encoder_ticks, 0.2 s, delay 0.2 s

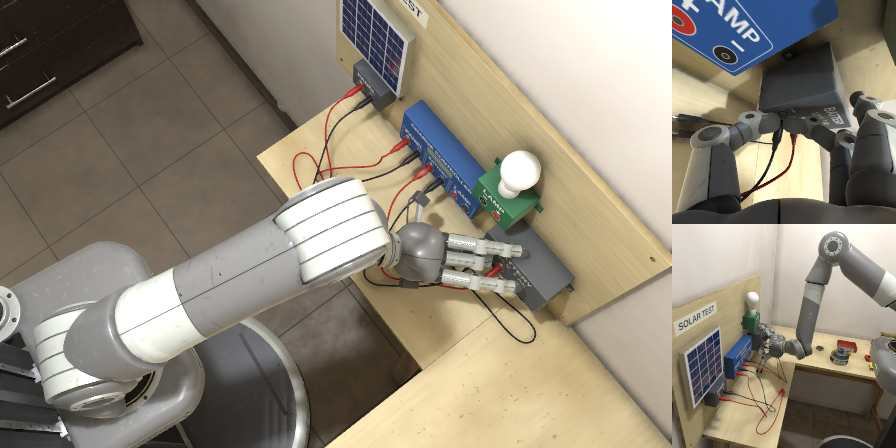R joints 14 54 15 126 52 -85 42, 666 -118 134, 81 -44 -38, 7 -58 81, 2, tips 0 -17 160, 30 94 177, 0 9 158, -30 94 177. Torso joints 844. Base. Camera 272 -275 1388, 15 26 -95, 85 -52 0
2208,2667,2214,3478,2636,1078,2524,2,0,-17,160,30,94,177,0,9,158,-30,94,177,844,0,0,2048

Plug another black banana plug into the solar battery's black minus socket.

2211,2668,2210,3495,2633,1056,2544,8,0,-21,160,30,94,177,0,11,158,-30,94,176,844,0,0,2048
